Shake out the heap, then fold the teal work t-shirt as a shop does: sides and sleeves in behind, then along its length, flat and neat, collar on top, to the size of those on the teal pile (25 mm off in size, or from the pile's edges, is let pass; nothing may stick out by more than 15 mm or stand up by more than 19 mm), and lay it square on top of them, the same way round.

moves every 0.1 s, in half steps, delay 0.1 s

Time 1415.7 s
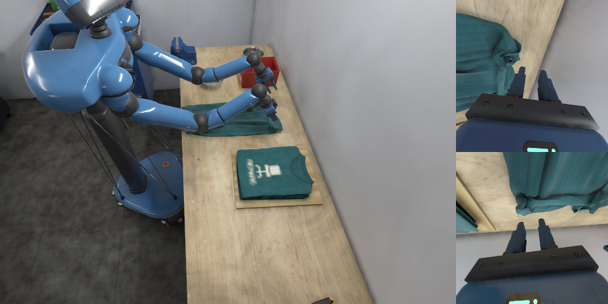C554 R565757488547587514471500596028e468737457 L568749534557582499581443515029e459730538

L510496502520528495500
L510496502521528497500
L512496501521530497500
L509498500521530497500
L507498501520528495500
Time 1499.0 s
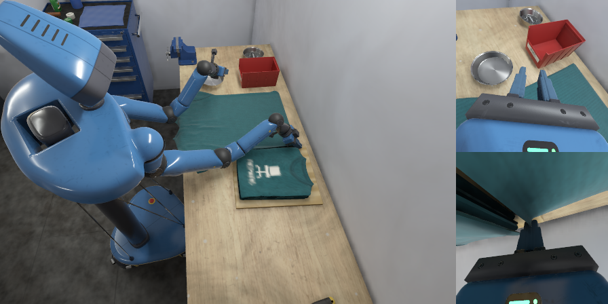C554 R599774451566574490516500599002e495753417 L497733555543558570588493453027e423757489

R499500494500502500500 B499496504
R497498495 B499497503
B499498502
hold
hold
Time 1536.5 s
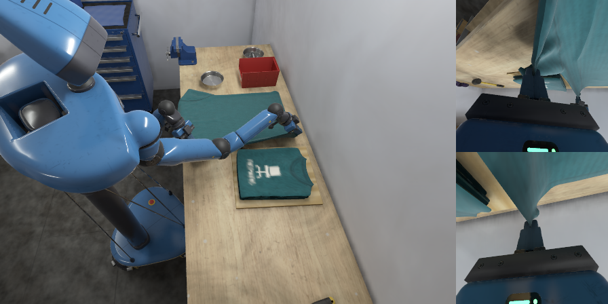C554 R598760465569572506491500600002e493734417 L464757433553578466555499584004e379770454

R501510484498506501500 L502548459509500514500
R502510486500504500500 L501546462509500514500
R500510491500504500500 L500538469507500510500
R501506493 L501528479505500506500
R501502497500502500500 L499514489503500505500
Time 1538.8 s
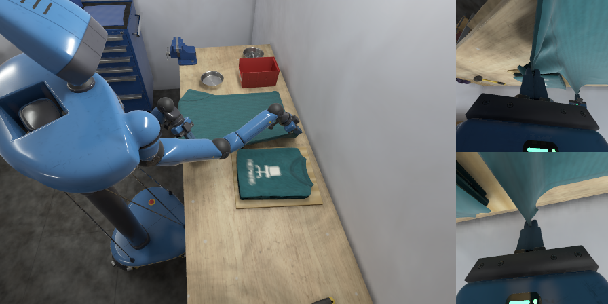C554 R598760466569572508489500599002e493734417 L463752437556575463555500583004e380770456

R498490523499492498500 L495474545495500489500
R497492526499490498500 L494478547492500488500
R497492526502488499500 L495480549492498488500
R496494529502488499500 L495484549493500490500
R494496529501490497500 L494490552493500490500
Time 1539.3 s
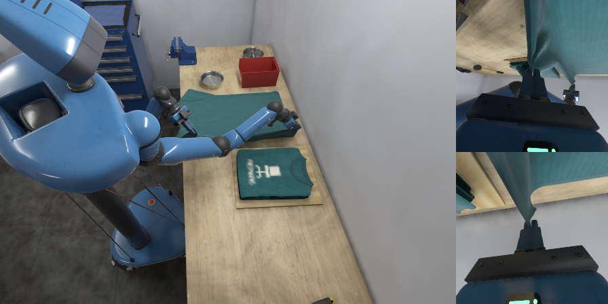C554 R597758473569571515479500598002e493732420 L462744452564565459554500584004e378770462

R495500531501490497500 L495498554496500493500
R495502531501490497500 L494506552498500496500
R497506530501490497500 L493512550
R497508530501488497500 L493518550
R496510529501490497500 L493524550502498504500
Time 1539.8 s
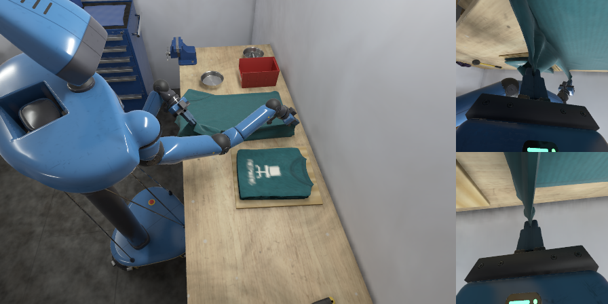C554 R596759482569569522470500595002e492731422 L460746466567560456555500584004e375770465

R495514527502490499500 L494528547505498506500
R495518527502490499500 L495532545506498508500
R497520526501490497500 L494536543506498508500
R496520524501490497500 L493538541506496508500
R495520522501492497500 L495538540504496509500
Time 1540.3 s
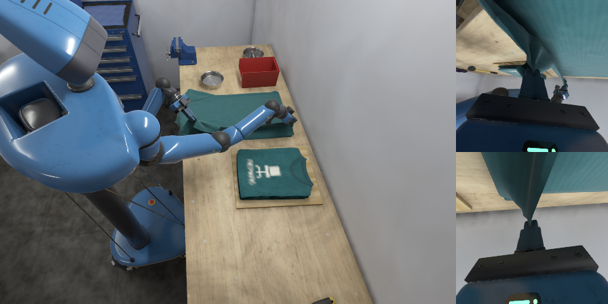C554 R595763489568568529461500592002e492729424 L458754479564566460553500585004e374770467

R495522522501492497500 L495540540504496509500
R497526521502490499500 L494540538507496510500
R496526520502490499500 L495542536508494512500
R496522515501492497500 L496542533508496512500
R498518510501494497500 L495534527507496510500
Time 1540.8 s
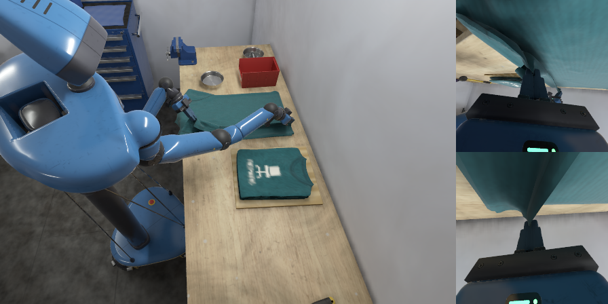C554 R594769495566567535454500589002e493727425 L457765489559573466550500587004e374770468

R499512507501496497500 L496524520504498507500
L498512510502498504500
R498500501
hold
L500500500
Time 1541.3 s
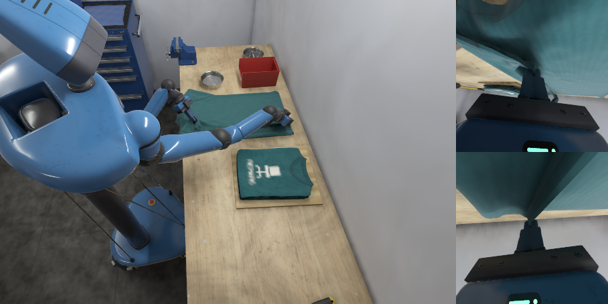C554 R594772497566565537451500587002e493727425 L457771493556577469548500588004e374770468

hold
R500500500
R500502500 L495500498501500502500
R498504501 L489502496
R496504502 L487506495503500501500
R497506504498498501500 L486510494504500503500
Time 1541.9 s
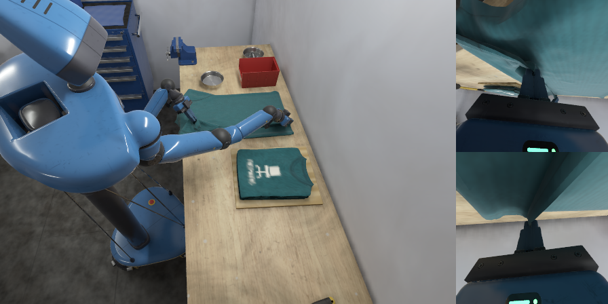C554 R594773497566565537451500587002e493727425 L456771493555578469548500588004e373770468

R497508504 L488512497502500504500
R497506504500498500500 L491512500502500504500
R497506504 L495512503
R499504503501498502500 L495510504501500502500
R498502501 L497506504501500502500
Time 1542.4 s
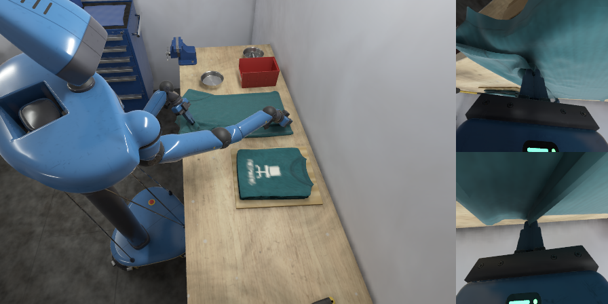C554 R593775498566566537450500587002e493726426 L453774492553580471548500588004e371771466

R499500498500498500500
hold
R500500500
L500498500
L501494502
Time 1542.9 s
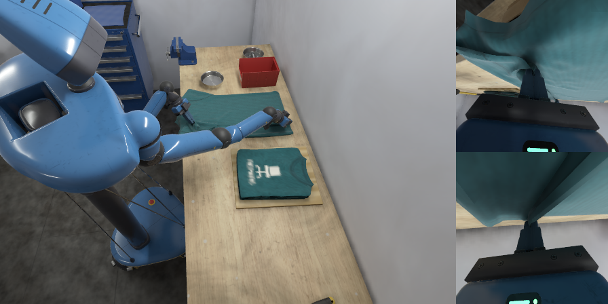C554 R593775498565566538449500586002e493726426 L453775493553580471548500588004e371771466

L503488505499498498500
L505486511497496495500
L510488515497496495500
L511494519499496498500
L511500522500496500500
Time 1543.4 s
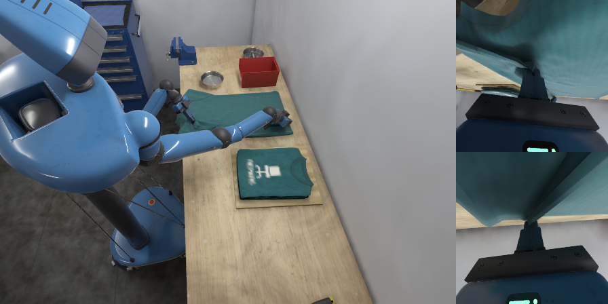C554 R593775498565566538449500586002e493726426 L454772495556578472546500589004e372771467

L510504520501494502500
L511506517502494504500
L508510512502496504500
L504510507
L501506502501498502500
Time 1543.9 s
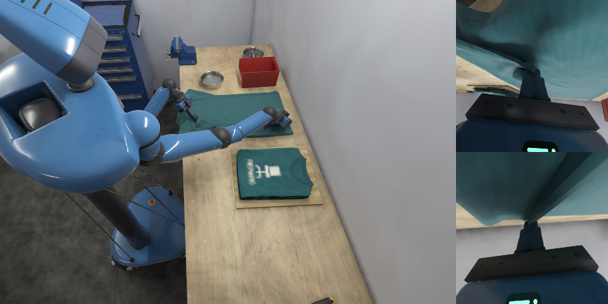C554 R593775498565566538449500586002e493726426 L457774500555580474542500591004e374770470

hold
hold
hold
hold
R501490497500502500500 L496488493498502496500
R501480493500504500500 L497474484496504493500
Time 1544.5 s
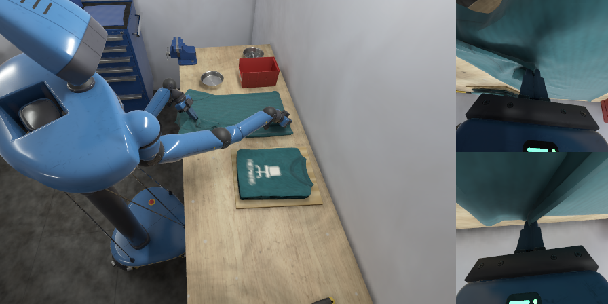C554 R593775498565566538449500586002e493726426 L457774500555580475542500591004e374770470

R503470488498506501500 L497460475495508489500
R506466484499506503500 L499450465494510487500
R506468481499508503500 L500446460494508487500
R506472479498510501500 L503446456492506488500
R505474478498510501500 L505448455492506488500
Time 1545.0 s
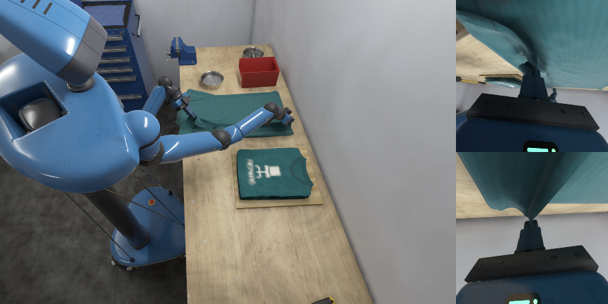C554 R594767494566567533455500589002e493727425 L457762491561572467548500588004e374770469

R505476478501510502500 L506452453495506489500
R504478476501510502500 L505458451495506489500
R505480473498510501500 L506464448493506490500
R504482471498510501500 L505468446495504494500
R503482470499512503500 L505472442498504496500
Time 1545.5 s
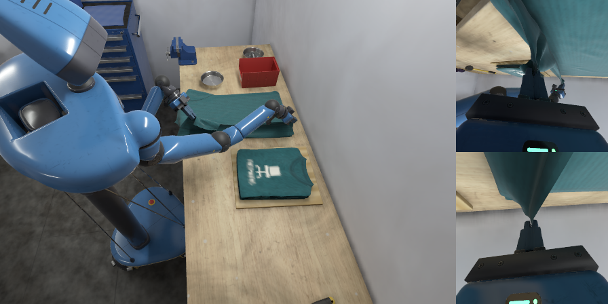C554 R595761487568568527464500593002e492729423 L458751478565564460552500585004e375770468

R504484467499512503500 L506476439498502496500
R504484467499512503500 L508478438496502497500
R504490467499512503500 L506486439
R504494467499512503500 L506492439500502500500
R504498467499512503500 L506500439504502503500
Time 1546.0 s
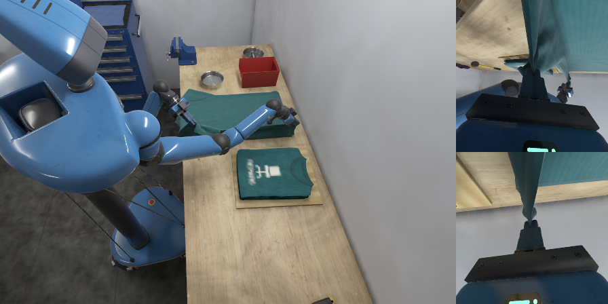C554 R596758478569570518474500597002e492731421 L460745461566562458554500584004e376770464

R505500469499512503500 L507508437506500508500
R503504470499512503500 L505514437505500511500
R504504471500512500500 L506516439505500511500
R503504474498512501500 L507520446507500510500
R502504477499510503500 L504524449508502512500
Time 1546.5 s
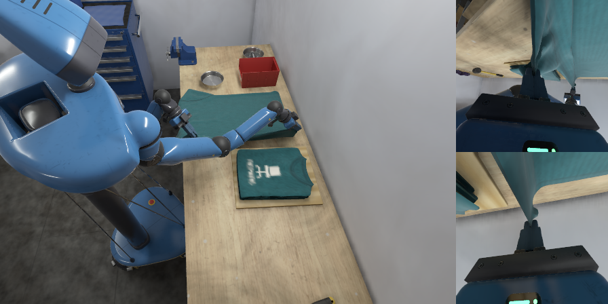C554 R597759470569571510485500599002e493733419 L462748444560570462554500584004e378770459

R502506477501508502500 L501534453508502512500
R502510477501506502500 L502544454509502514500
R502510481499506503500 L503548456509502514500
R501510484498506501500 L502550459509502514500
R502510486500506500500 L501550462509502514500
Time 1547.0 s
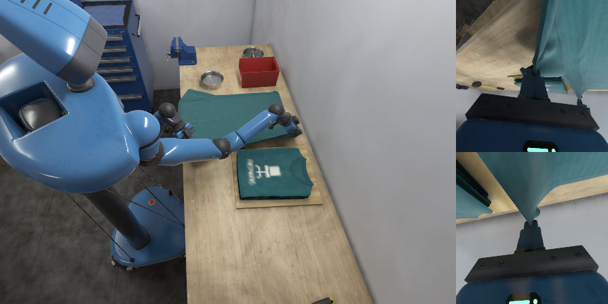C554 R598761464568573505493500600002e493734417 L463761430550581468555500583004e378770453

R500508487500506500500 L502546463509500514500
R499506489500504500500 L503538470508500512500
R501504493500502500500 L501526479504500509500
R501502497500502500500 L499512489
hold
